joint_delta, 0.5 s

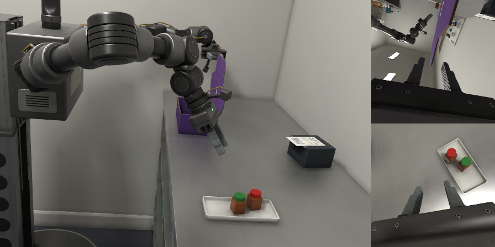R joints 127 49 -125 111 -68 -14 -13, 598 -406 134, 54 -18 -82, -32 -95 0, 46. L joints 97 28 -94 28 -65 94 31, 679 235 264, -4 -100 0, 100 -4 -2, 36. Torso joints 685. Base. Camera 356 -1336 543, 13 93 -35, 99 -10 11

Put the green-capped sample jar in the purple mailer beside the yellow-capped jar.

R451589498364535486348500 L499499498497506503505500 B500500500
